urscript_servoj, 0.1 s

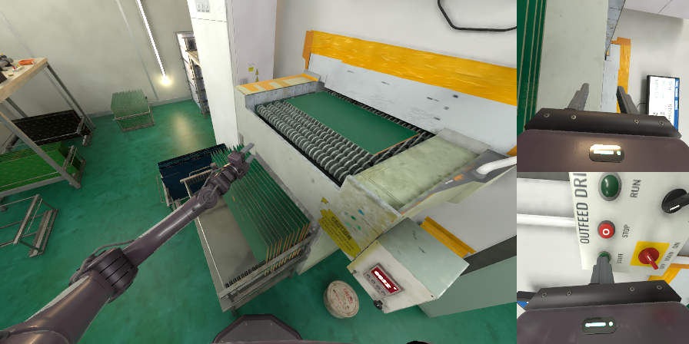R joints 107 94 -58 82 -38 -43 -21, 448 -779 1347, 61 -79 5, -9 -13 -99, 0. L joints 39 23 -54 73 8 4 -45, 728 8 864, 83 -56 6, -3 6 100, 52. Torso joints 606. Base. Head -2 44. Camera 137 -5 1320, 71 -2 -70, -3 -100 0
servoj([1.8669, 1.6324, -1.0043, 1.4315, -0.6707, -0.7429, -0.3675]) # right
rq_move(255) # right
servoj([0.6774, 0.3956, -0.9443, 1.2786, 0.1463, 0.0723, -0.7800]) # left
rq_move(135) # left
set_torso([0.606])
set_base([0.000, 0.000, 0.0000])
set_head([-0.0301, 0.7712])

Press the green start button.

servoj([1.8648, 1.6231, -1.0033, 1.4154, -0.6611, -0.7392, -0.3795]) # right
set_base([0.000, 0.000, 0.0002])
